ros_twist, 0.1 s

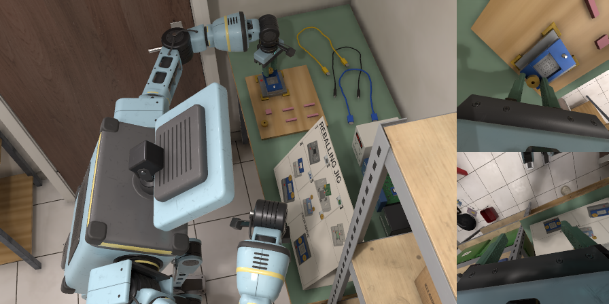R 409 -140 1098, 0 0 -100, 0 100 0, 110. L 446 625 914, 1 0 -100, -70 -72 0, 32. Base. Camera 397 -621 2363, -6 53 -85, 100 -2 -9

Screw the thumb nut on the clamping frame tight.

right_twist: {linear: {x: 0.000, y: 0.000, z: 0.000}, angular: {x: 0.00, y: 0.00, z: 0.00}}
right_gripper: {position: 0.110}
left_twist: {linear: {x: 0.000, y: 0.000, z: 0.000}, angular: {x: 0.02, y: 0.01, z: 0.20}}
left_gripper: {position: 0.013}
cmd_vel: {linear: {x: 0.000, y: 0.000}, angular: {z: 0.00}}
